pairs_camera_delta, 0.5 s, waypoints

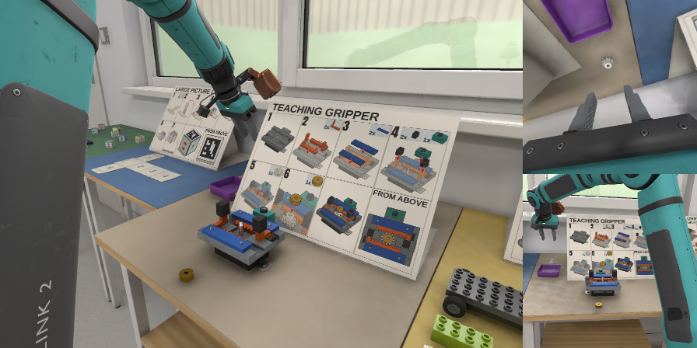R -35 -113 876, 36 73 58, -65 -25 72, 44. Camera 351, -1 -94 -35

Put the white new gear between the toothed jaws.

position x=+37 y=+107 z=+70 rotation rx=+1.8 ry=+1.4 rz=-0.9
